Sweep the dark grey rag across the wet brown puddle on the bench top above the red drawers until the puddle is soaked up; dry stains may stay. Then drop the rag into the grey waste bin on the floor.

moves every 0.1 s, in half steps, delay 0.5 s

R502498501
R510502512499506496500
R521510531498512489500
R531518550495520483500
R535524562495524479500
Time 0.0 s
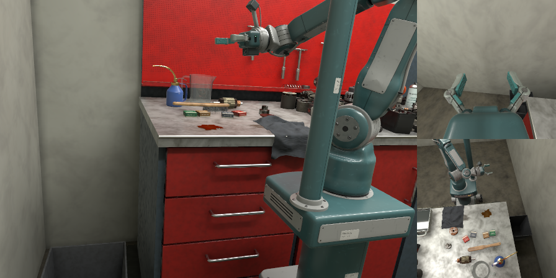C515 R512493473412507454454510588070

R539526567494528476500
R541526570494528476500
R541526568494528476500
R541528568494528476500
R543528564494528476500
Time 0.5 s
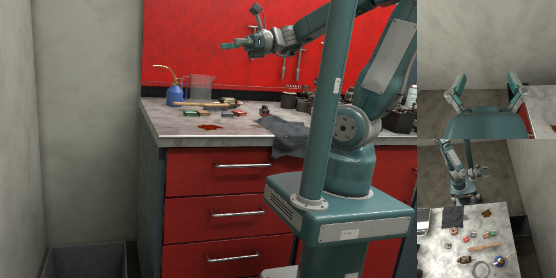C515 R516496481408514463465516592070

R545528563494528475500
R548528562494528475500
R550530561494530475500
R552530557494528475500
R552530555494528475500
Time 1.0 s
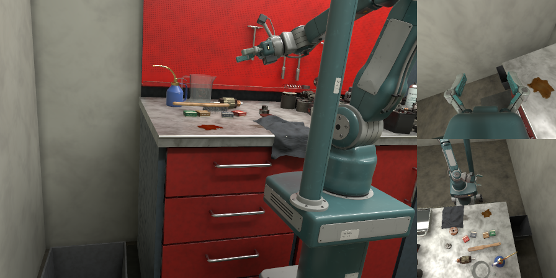C515 R527504499407533486495527596070

R556530552494528475500
R559530549494530476500
R560532547496528477500
R560532545494528475500
R565532545494528475500
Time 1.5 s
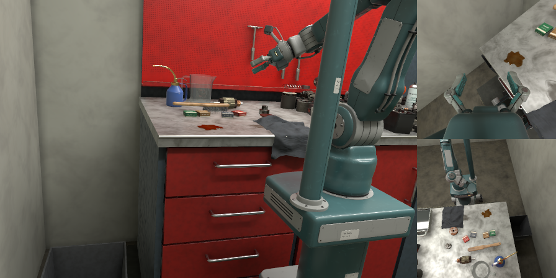C515 R540513515416553507526530592070

R568534542494528475500
R567534539494528475500
R567534539494528475500
R569534538494528475500
R569534538494528475500
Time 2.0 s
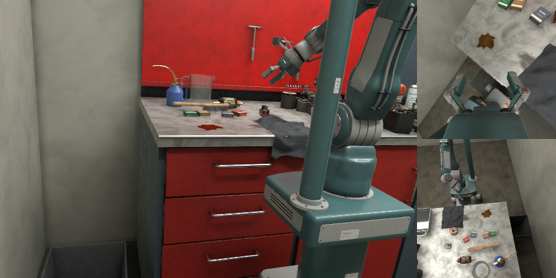C515 R556522528434571523555526579070

R567532537494528475500
R569532538494530475500
R562528533496526477500
R549522528496520482500
R530514517498512489500
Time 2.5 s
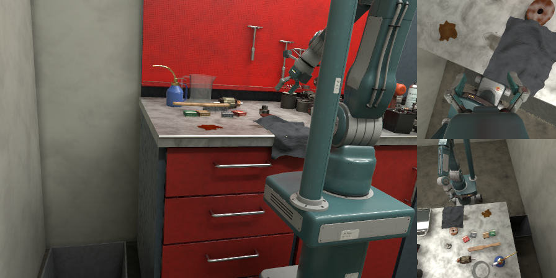C515 R574531539458585533578515561070

hold
hold
hold
hold
hold
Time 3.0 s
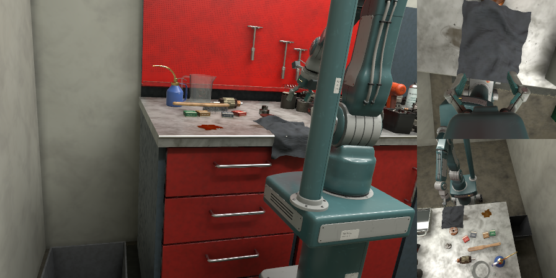C515 R589539547483592535591501541070

R503496499
hold
hold
R502500501
R500518506
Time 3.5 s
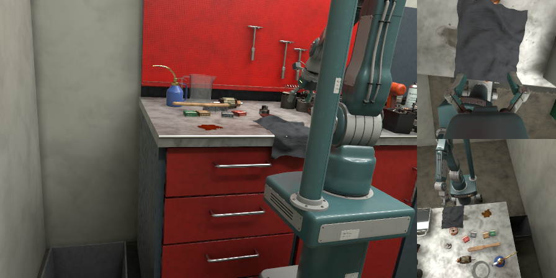C515 R590540548484592535591500541070

R496542511500502500500
R493564519
R492574523
R492578523
R492572521
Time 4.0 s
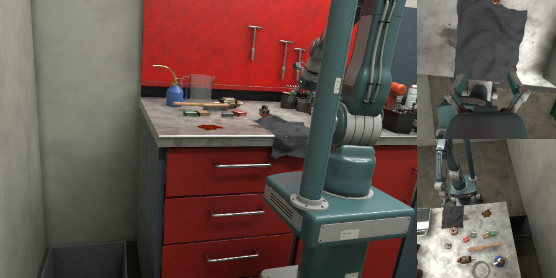C515 R590540548484592535591500541070

R496554518
R497538514
R496530511500500500500
R497526509500500500482
R497516501
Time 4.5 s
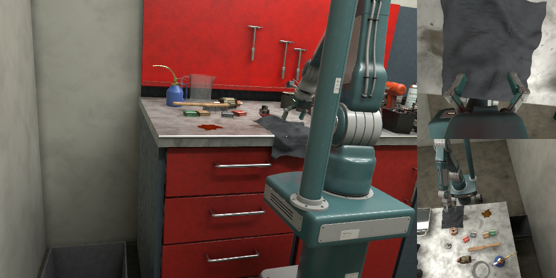C515 R588559554484592535592500540070

R499512497498500499490
R500508494498500499490
R500508494498500499490
R502502494500500500490
R502500494500500500490
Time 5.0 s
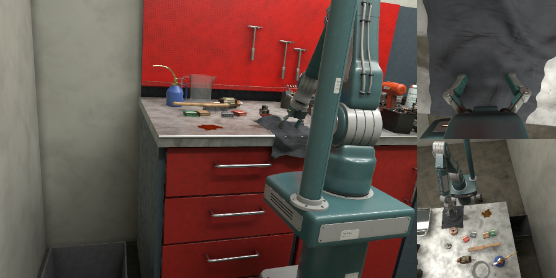C515 R587567558484592535592500540070

R501500496500500500490
R501500496500500500490
R499502496498500499490
R499504497498500499490
R501504498500500500490
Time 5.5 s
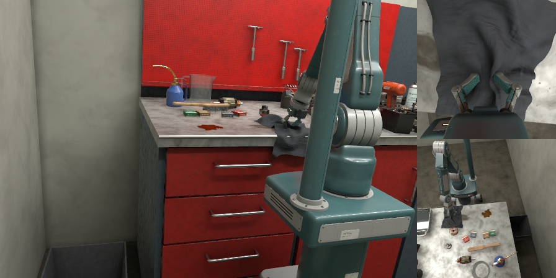C515 R587567557485592535592500540049

R501506498499500502490
R501506496497500501490
R499508497498500499490
R499510497500500500490
R499512497500500500490
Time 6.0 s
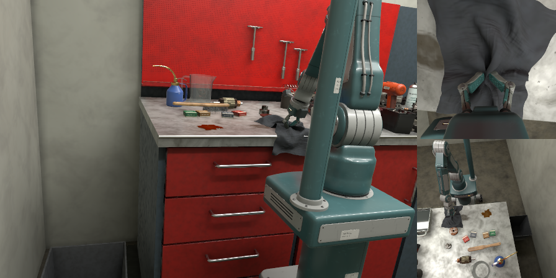C515 R587566557485592535592500540032

R499512497498500499490
R498514499497498501490
R498516499497498501490
R499516497497500501490
R498518499498500499490
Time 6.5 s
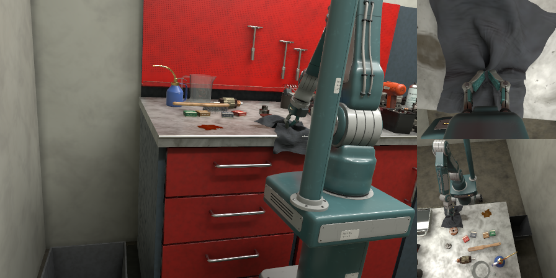C515 R587565557485592536592500539023

R498520499498500499492
R498520499497500501494
R499520497497500501495
hold
R495520496496498501500
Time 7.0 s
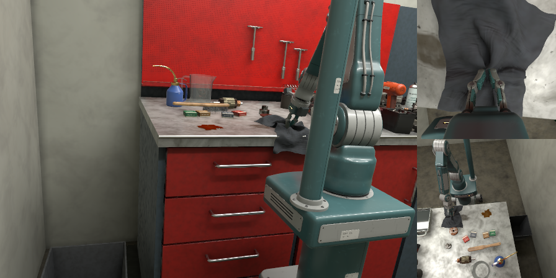C515 R587564556485592536592500540012

R483510494496494501500
R465498490496488499500
R446490485498484499490
R435486481500480500500
R427488478499478502500
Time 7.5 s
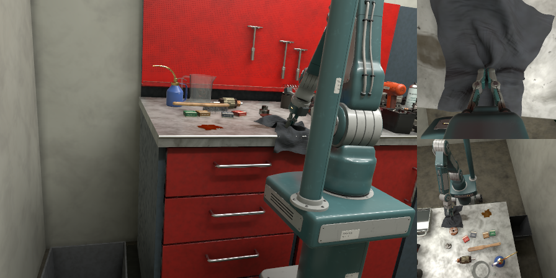C515 R587564557485592536592499540003

R423492478499478502500
R425496479500478500500
R428496480500480500500
R442494483499484502500
R460496488499488502500
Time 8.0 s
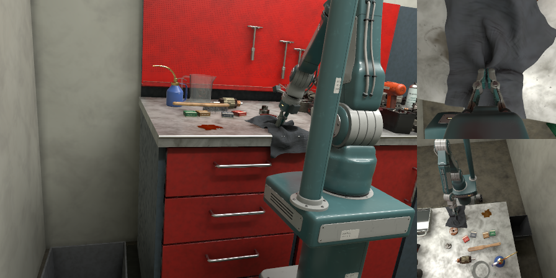C515 R575562553481593533586499552002

R479496492
hold
hold
hold
hold
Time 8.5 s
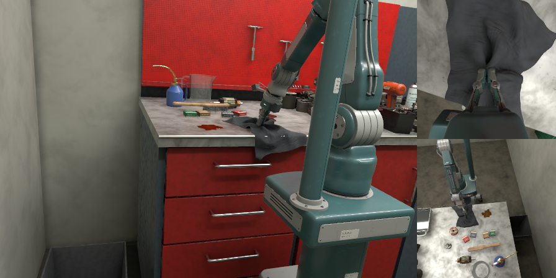C515 R556562549475593529576500565002

hold
hold
hold
hold
R483504494502492501500
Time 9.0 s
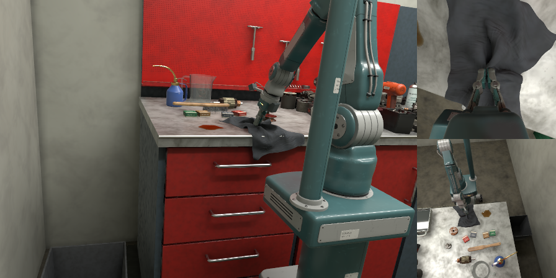C515 R554562548475593528575500567002

R462510488502486501500
R443512486500484500500
R434512482499482502500
R429514479499482502500
R427514478499482502500
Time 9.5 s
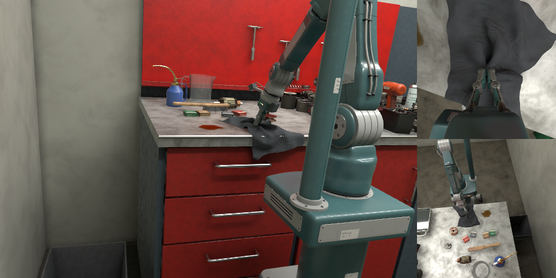C515 R554562548475593528574500567002

R425516477497482501500
R426516475497482501500
R426516475497484501500
R426516475497484501500
R424516475499482502500
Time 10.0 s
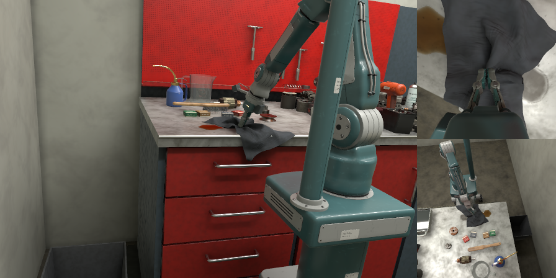C515 R538564544470592525563499578002

R424516475499482502500
R426516475498484499500
R426516475498484499500
R429516466497482501500
R444516454497482501500
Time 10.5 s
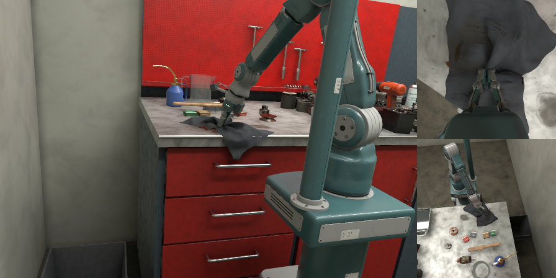C515 R518564539466592521550500586002

R482516444498484499500
R520516444496490499500
R553516464494502498500
R574516491495510496500
R582516508498514495500
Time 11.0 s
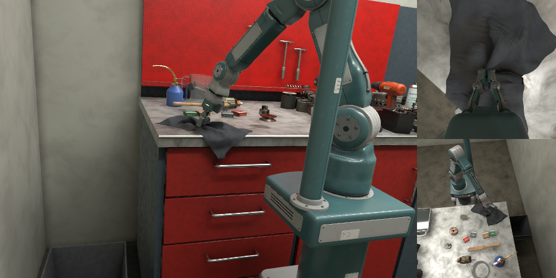C515 R499564532462591516537499593002

R583516517498516495500
R582516521498516495500
R577516528498516495500
R556516544497516497500
R531516560499516497500
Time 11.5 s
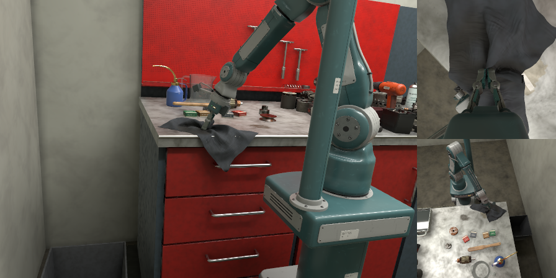C515 R507564525462591515536500593002

R500516566501514498500
R471516557
R445516533502498501500
R430516506501490503500
R424516487499486502500
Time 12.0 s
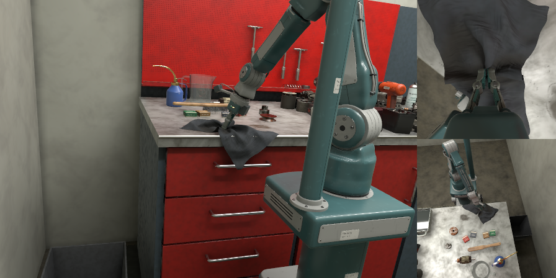C515 R524564533465592519549501587002

R424516481499486502500
R423516476499484502500
R423516476497484501500
R423514476497486501500
R426512475497486501500
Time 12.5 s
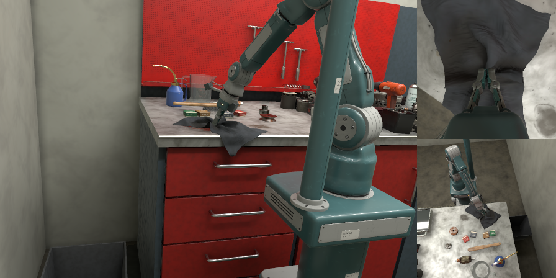C515 R513564542465591520549499587002

R426502475499486502500
R427488478499486502500
R430458483499488502500
R437426486499490502500
R443408488501492503500
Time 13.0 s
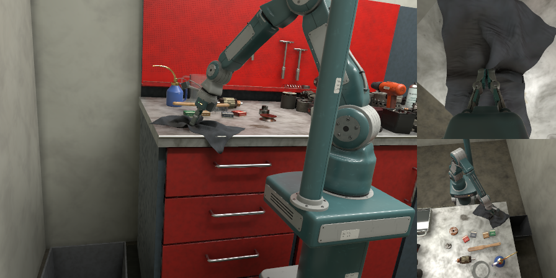C515 R493564537462591516537500593002

R447406489501494503500
R445406488499494502500
R445408488499492502500
R447412487501492503500
R451418489501494503500
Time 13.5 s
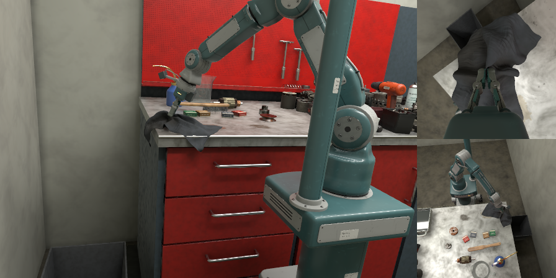C515 R474553532460591511527500596002

R463434491499494502500
R475454493
R489476496
hold
hold
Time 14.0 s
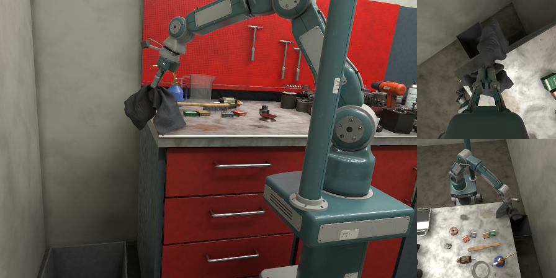C515 R459530529458590509521500598002

hold
hold
hold
hold
hold
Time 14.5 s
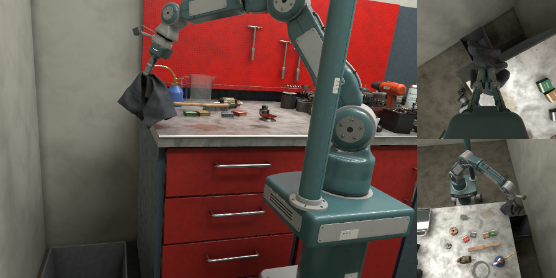C515 R454522528457590508519500598002

hold
hold
hold
hold
hold
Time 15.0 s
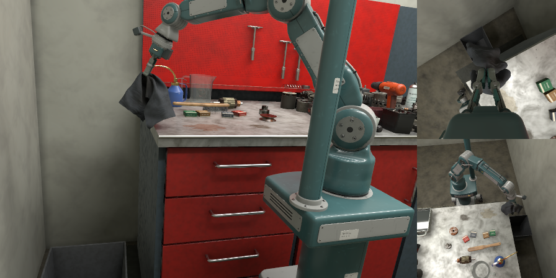C515 R454522528457590508519500598002

hold
hold
B500501500
R503494499 B498507500
B495519500
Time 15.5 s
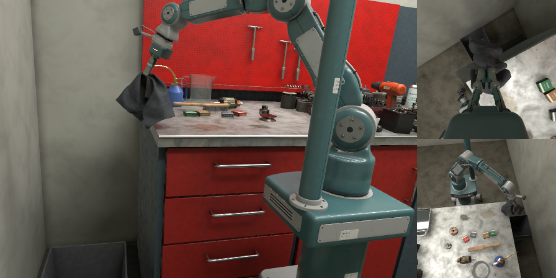C515 R454522528457590508519500598002

R499498497 B491534500
B489547499
B487555499
B485558500
B485557500
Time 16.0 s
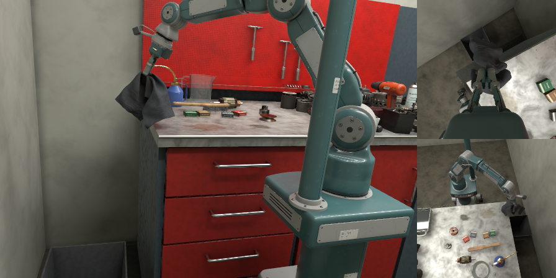C515 R453521528457590508519501598002

B486554499
B488547499
B490538500
B493526500
B497512500
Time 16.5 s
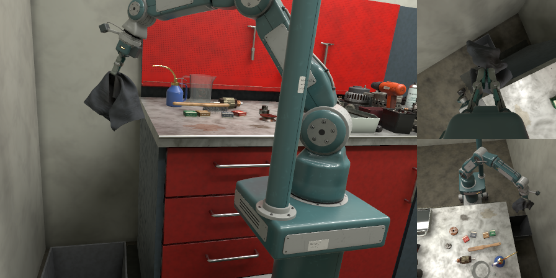C515 R428522513457590508519500598002

hold
hold
hold
hold
hold
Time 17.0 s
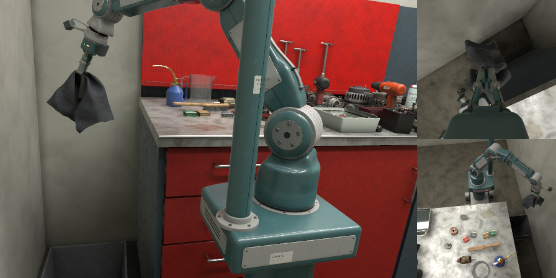C515 R408522502457590508519500598002

hold
hold
hold
hold
hold
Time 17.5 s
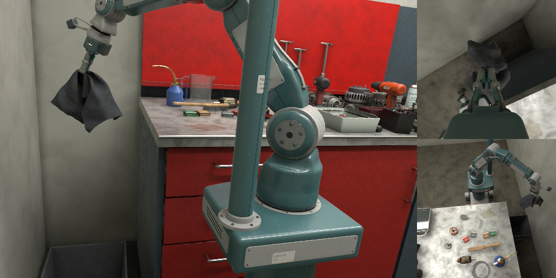C515 R410522503457590508519501598002

hold
hold
hold
hold
hold
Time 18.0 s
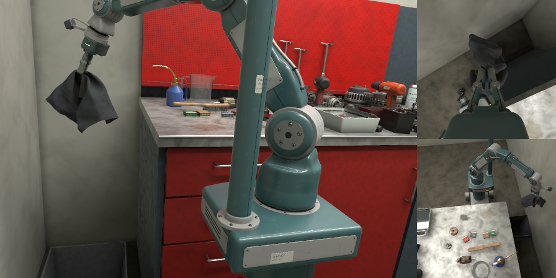C515 R409522503457590508519500598002

hold
hold
hold
hold
hold
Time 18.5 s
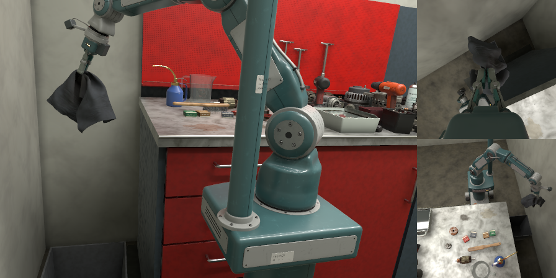C515 R409522503457590508519500598002

hold
hold
hold
R503518499
R503542499
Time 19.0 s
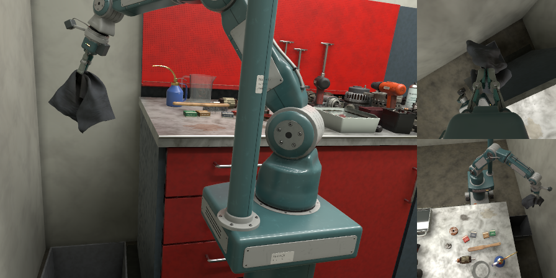C515 R409522503457590508519500598002

R503568499
R502584501
R502596501
R504598501
R504598501
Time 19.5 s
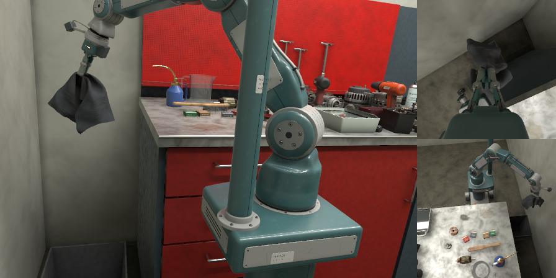C515 R409525503457590508519500598002

R502596501
R503598499
R503598499
R504598501502500501500
R504596501
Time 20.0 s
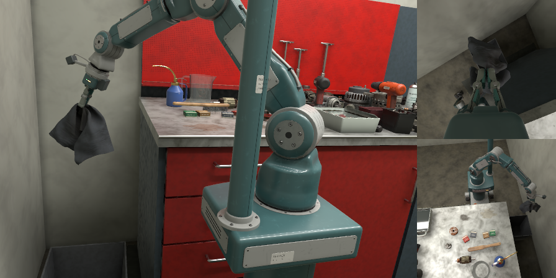C515 R409550503457590508519501598002

R502598501
R502598501
R502596501
R502596501
R502596501
